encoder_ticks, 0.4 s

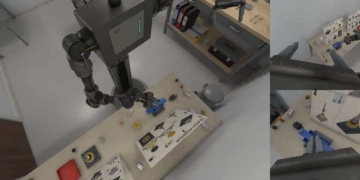R joints 11 18 -38 114 -38 -60 -135, 455 -34 941, 52 46 -72, 66 -75 0, 7. L joints -35 79 77 125 -70 23 -101, 420 448 1351, 67 -52 -53, -70 -69 -20, 110. Torso joints 902. Base. Camera 579 -297 1837, -33 22 -92, 64 77 -4
2171,2250,1617,3347,1616,1367,514,7,1655,2943,2921,3473,1253,2304,902,110,902,0,0,2048

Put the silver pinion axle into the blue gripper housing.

2169,2250,1612,3340,1634,1372,499,0,1655,2943,2921,3473,1253,2304,902,110,902,0,0,2048
